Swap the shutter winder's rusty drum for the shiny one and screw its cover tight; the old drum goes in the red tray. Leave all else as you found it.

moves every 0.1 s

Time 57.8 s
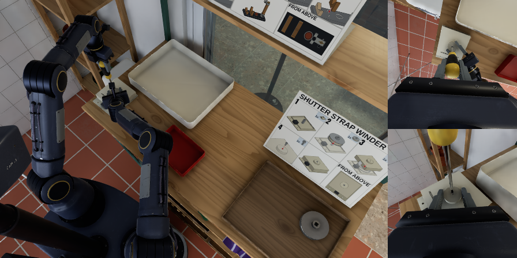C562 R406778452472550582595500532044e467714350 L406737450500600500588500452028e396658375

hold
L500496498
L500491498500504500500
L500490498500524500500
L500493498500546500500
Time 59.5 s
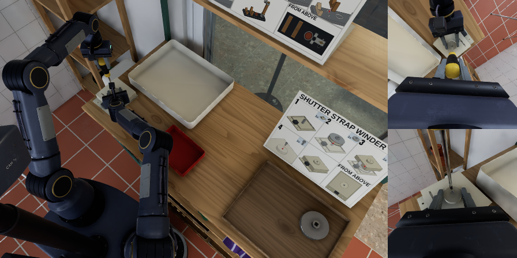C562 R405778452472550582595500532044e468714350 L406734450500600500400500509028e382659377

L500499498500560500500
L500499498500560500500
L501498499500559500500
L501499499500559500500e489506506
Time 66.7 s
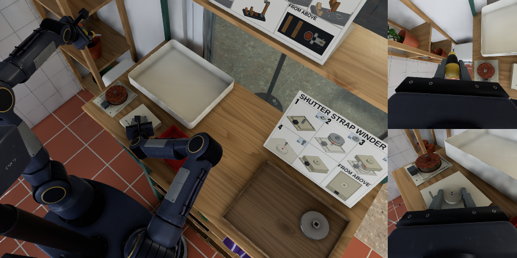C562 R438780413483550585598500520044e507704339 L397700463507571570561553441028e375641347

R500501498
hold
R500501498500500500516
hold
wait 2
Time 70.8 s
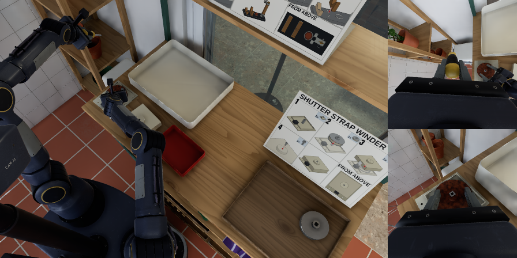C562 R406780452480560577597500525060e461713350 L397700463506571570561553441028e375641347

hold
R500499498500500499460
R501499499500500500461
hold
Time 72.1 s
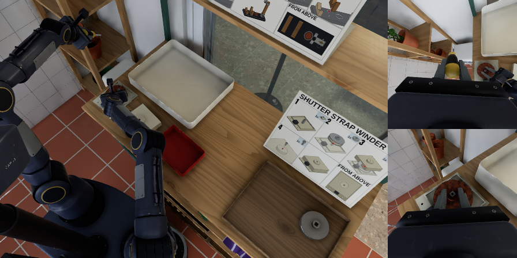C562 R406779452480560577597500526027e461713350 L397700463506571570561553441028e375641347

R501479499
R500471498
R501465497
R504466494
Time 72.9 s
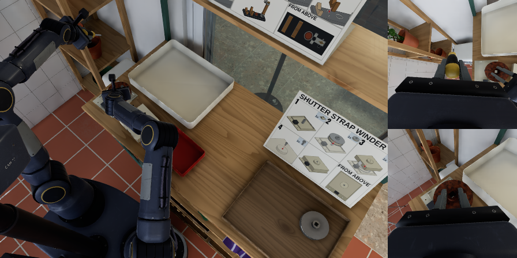C562 R417761441484560578598500520027e473692345 L397700463507571570561553441028e375641347

R547500457500507500500
R547500456500507500500
R546500457500506500500
R546500457500506500500
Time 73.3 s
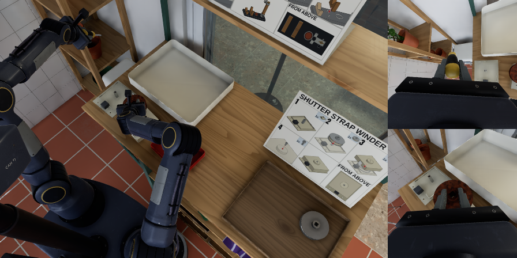C562 R436761422491560580599500511027e490682337 L397700463506571570561553441028e375641347

R545500457500507500500
R546500456500507500500
R546499457500507500500
R547499457500507500500
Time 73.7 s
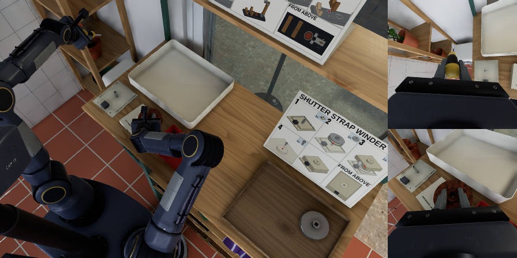C562 R455761404499560580600500501027e505676327 L397700463507571570561553441028e375641347

R547500456500507500500
R545500457500506500500
R545500458500506500500
R543500460500506500500e522489466
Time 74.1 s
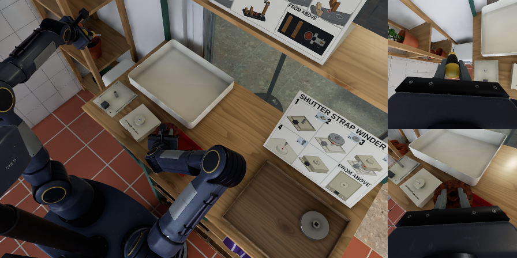C562 R471761388505560580600500493027e517672313 L397700463507571570561553441028e375641347

R533500468500505500500
R524499477500504500500
R511499489
hold
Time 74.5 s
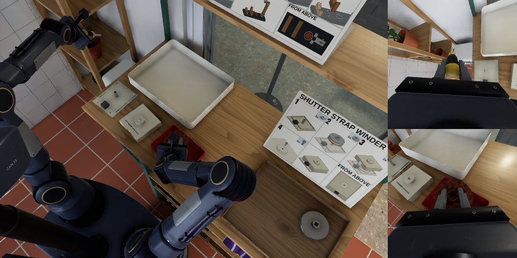C562 R482761378509560579599500488027e522669304 L397700463506571570561553441028e375642347

R501499499
hold
R500500499
R500504499
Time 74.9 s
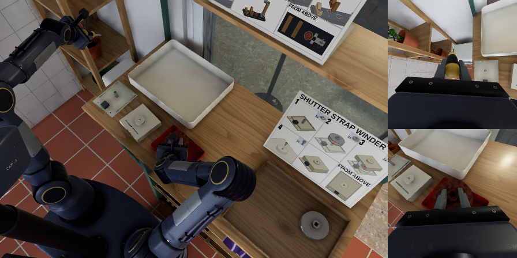C562 R482762378510560579599500488027e522669304 L397700463506571570561553441028e375642347

R500509499
R500518499
R500526499
R500530499
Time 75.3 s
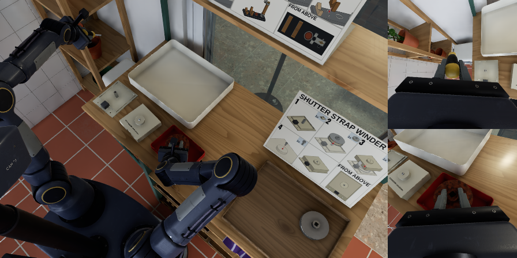C562 R482771378510560579599500488027e525677309 L397700463506571570561553441028e375642347

R500528499
R500522498
R500516498
R499510498
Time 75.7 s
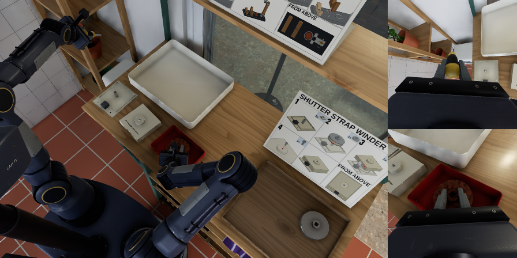C562 R482780378510560579599500488027e528688315 L397700463506571570561553441028e375642347

R500505499
hold
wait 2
R501502499500500500533
hold
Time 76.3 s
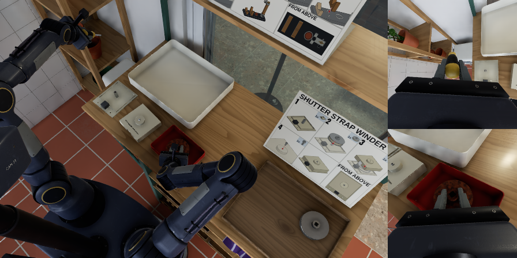C562 R482780378509560580599500488027e528689316 L397700463506571570561553441028e375642347

hold
hold
hold
L500498498
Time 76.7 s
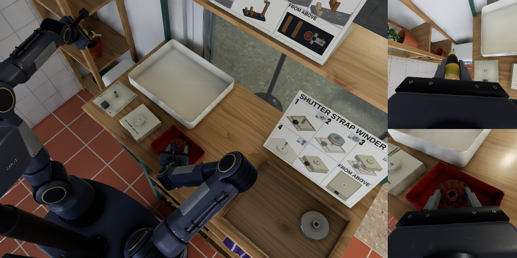C562 R482781378509560580599500488060e528690316 L397700463506571570561553441028e375642347

hold
hold
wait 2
R499491499
R500482498
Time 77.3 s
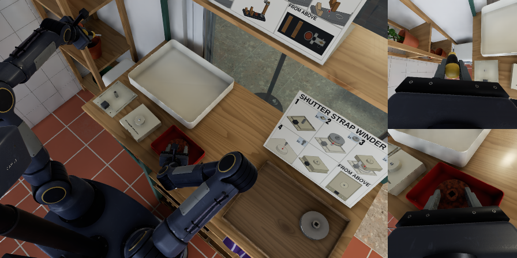C562 R482780378510560579599500488060e528688315 L397700463506571570561553441028e375642347

R506472495500501500500
R514469491500504500500
R530474481500508500500
R544483472500512500500
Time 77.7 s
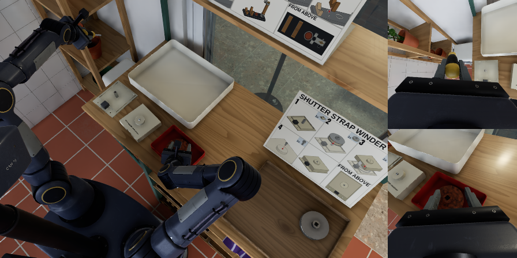C562 R486769375513560579599500484060e528676305 L397700463506571570561553441028e375642347

R554489466500514500500e509480456
R557491464500515500500e505481455
R558492463500516500500
R558492463500516500500
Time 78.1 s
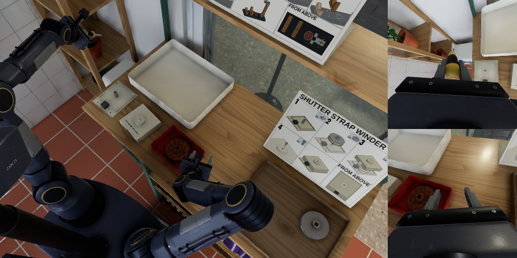C562 R511765359530560574592500462060e530667285 L397700463506571570561553441028e375642347

R558492463500516499500
R558492462500516499500
R558493462500516500500
R559493462500516500500
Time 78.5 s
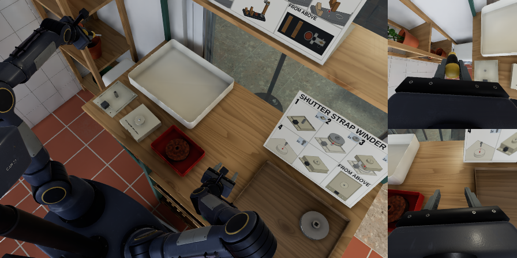C562 R532762345545560566583500444060e526660267 L397700463506571570561553441028e375642347

R558495462500516500500
R557498462500516500500
R556500463500515500500
R556501462500516499500
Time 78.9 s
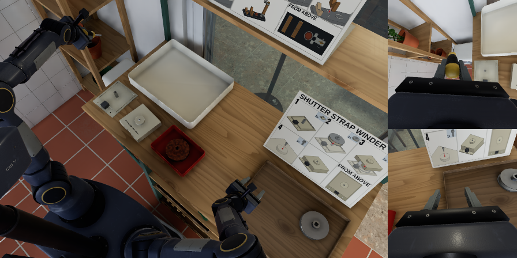C562 R559761326560560553566500425060e522657256 L397700463506571570561553441028e375642347

R556501461500516499500
R556502461500516500500
R556501462500516500500
R556501462500516500500
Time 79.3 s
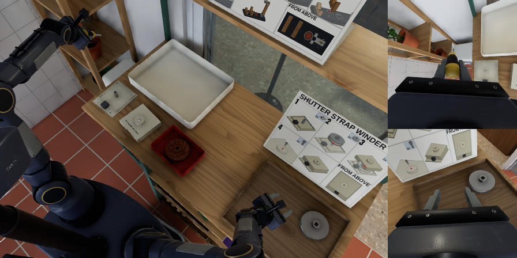C562 R584762309571560537546500411060e523659252 L397700463506571570561553441028e375642347

R554501462500515500500
R552501463500515500500
R539501472500512499500
R526500481500508499500e506505506
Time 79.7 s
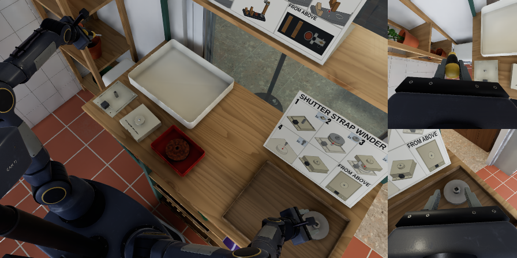C562 R603762295576560523529501404060e527662252 L397700463506571570561553441028e375642347

R513499490
R503499497500501500500
R499499499
hold
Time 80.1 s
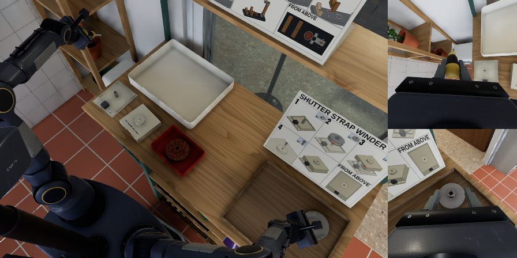C562 R608762292578560520524500403060e527663253 L397700463506571570561553441028e375642347

R500500500
R503506502
R507513504
R513522507
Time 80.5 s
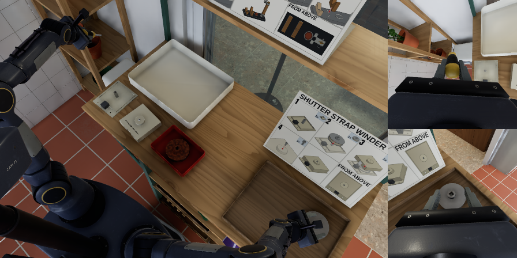C562 R610766293578560520524500403060e530665253 L397700463506571570561553441028e375642347

R516529509500499500500
R513529507
R508523504
R503515502
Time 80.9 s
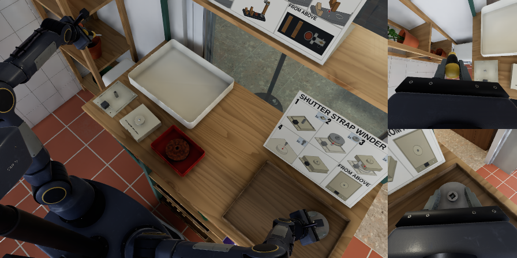C562 R616778296577560520525500403060e538676255 L397700463506571570561553441028e375642347

R500510500
R499504499
hold
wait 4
R498498500
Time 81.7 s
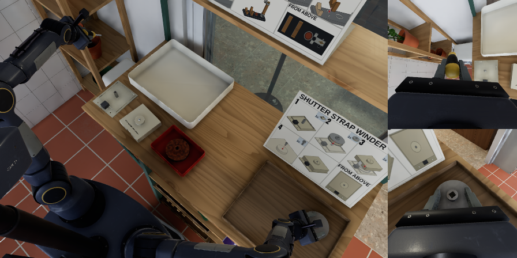C562 R616780296577560520525500403060e540679254 L397700463506571570561553441028e375642347

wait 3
R499500499500500500460
R499499499500500500460
R499499499500500500460
R499499500
hold
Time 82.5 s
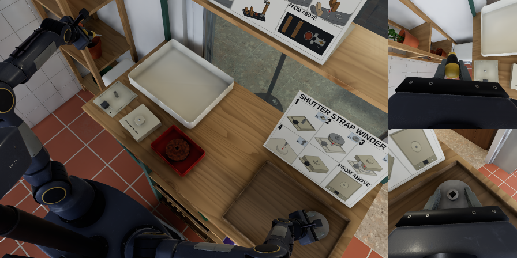C562 R615780296577560520525500403060e540678255 L397700463506571570561553441028e375642347

hold
hold
R499499499500500500460
R499499499500500500464
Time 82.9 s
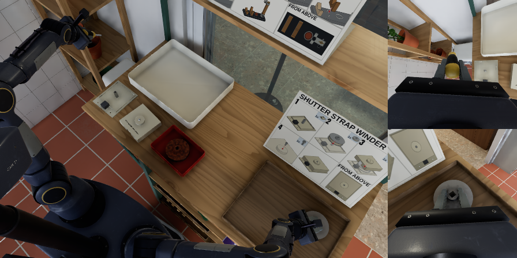C562 R615780296577560520525500403028e540678255 L397700463506571570561553441028e375642347

hold
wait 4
R499495499
R499489499
R500478500
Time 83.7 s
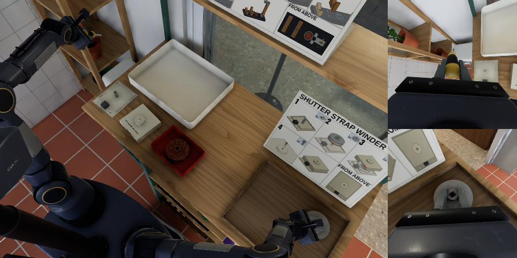C562 R615777296577561520525500403027e539677255 L397700463506571570561553441028e375642347

R499470500
R499464500
R498461500
R495463503500499499500
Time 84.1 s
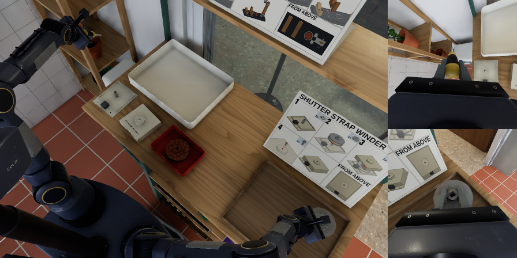C562 R615762296577560520525500403027e532667256 L397700463506571570561553441028e375642347

R489467507500498499500
R475478517500495500500
R462488527500492500500
R452495535500490500500
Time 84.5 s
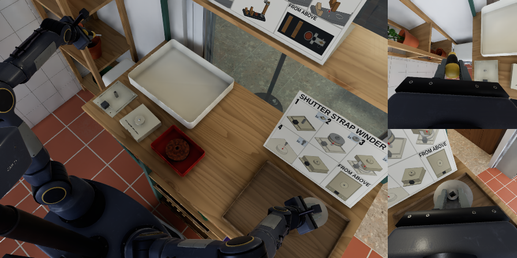C562 R603755305575560527533500406027e524659257 L397700463506571570561553441028e375642347

R449498537500489500500
R448499538500488500500e492492508
R446499539501488500500
R447499538501489500500
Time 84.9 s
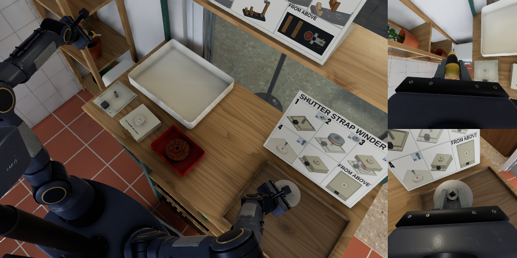C562 R581755322570560539549500413027e520655259 L397700463506571570561553441028e375642347

R446499538500489500500
R447499537500489500500
R446499538500488500500
R447499537500488500500
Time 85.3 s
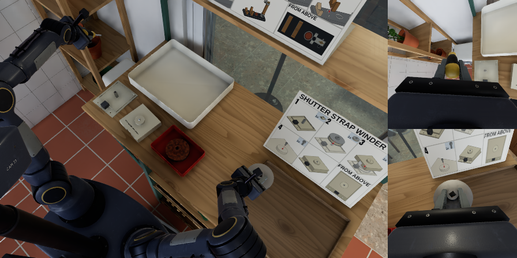C562 R562755337564560548561500421027e520654265 L397700463506571570561553441028e375642347

R446499538500488500500
R447499537500489500500
R447499537500489500500
R447499536501488500500
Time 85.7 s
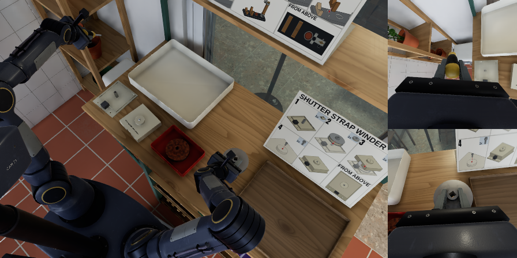C562 R537755356553560559574500433027e521656275 L397700463506571570561553441028e375642347

R445499537501488500500
R445499537500488500500
R446499537500489500500
R446498537501489500500
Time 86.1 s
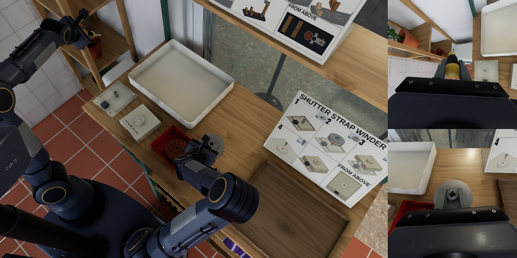C562 R518755371544560567584500445027e520659290 L397700463506571570561553441028e375642347

R446499537501488500500
R447499536500488500500
R447499536500488500500
R447498535500489500500
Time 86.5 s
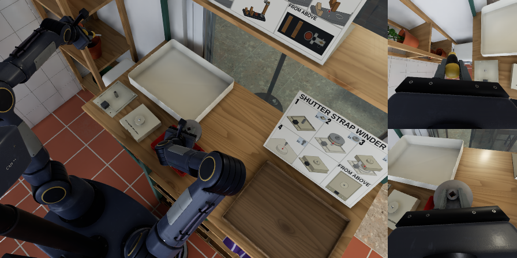C562 R495755388532560573592499460027e515664306 L397700463506571570561553441028e375642347

R446498535500489501500
R445498536501488501500
R446498536501488500500
R447498535501488500500
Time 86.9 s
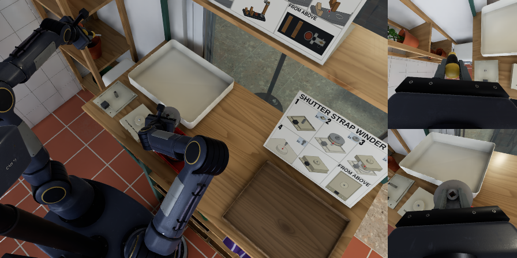C562 R470755406518560578597500478027e507669320 L397700463506571570561553441028e375642347

R447498535500489500500
R445499536500489500500
R445498536501488500500
R447498535501488500500
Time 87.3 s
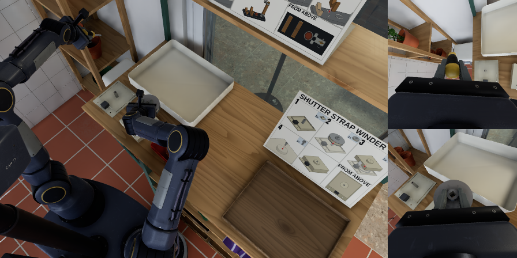C562 R447755422505560580600499494027e495675331 L397700463506571570561553441028e375641347

R451498532501489501500
R460498525501491501500
R474497516501494500500
R488497508
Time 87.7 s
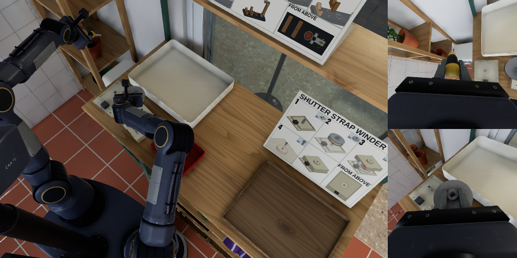C562 R432755433496560580600500505027e485681338 L397700463507571570561553441028e375641347

R498498502500499500500
hold
hold
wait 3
R502498498
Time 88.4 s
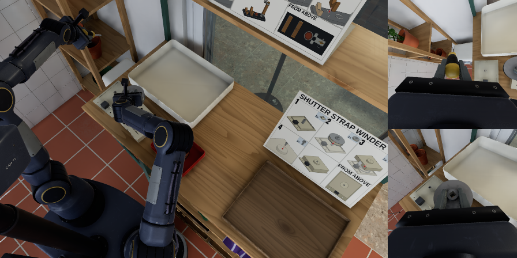C562 R432755433496560580600500506027e485681338 L397700463506571570561553441028e375641347

hold
hold
hold
R492499504500498500500
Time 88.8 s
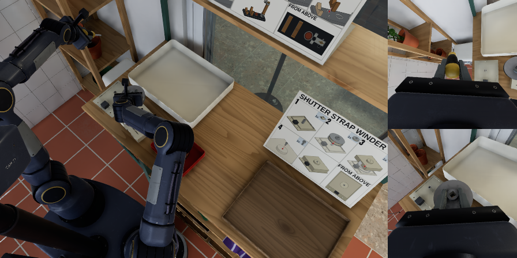C562 R433755433496560580600500506027e485681338 L397700463506571570561553441028e375641347

R482499510500496500500
R469499519501494500500
R460499525501492500500
R454499528500491500500
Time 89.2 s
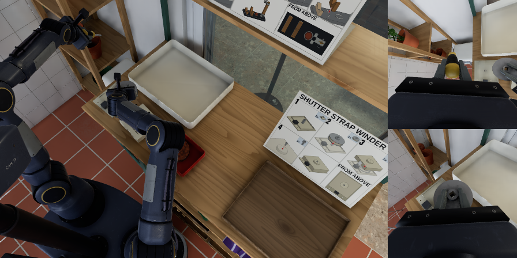C562 R421755441489560579599500514027e477687343 L397700463506571570561553441028e375641347

R457499527500491500500
R465507522501492500500
R477516515501495500500
R489523506501497501500
